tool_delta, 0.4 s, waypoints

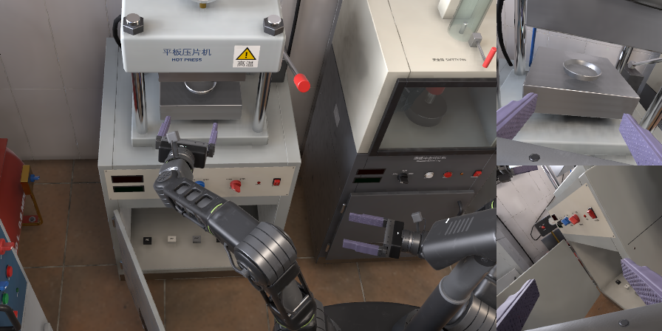R 418 1520 888, -95 15 26, 30 31 90, 110. L -41 1248 1016, 11 30 95, 99 0 -12, 110. Camera 2164, 7 81 58, 100 -8 0

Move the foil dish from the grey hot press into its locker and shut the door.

R500500500500500500500 L541496590501501500500
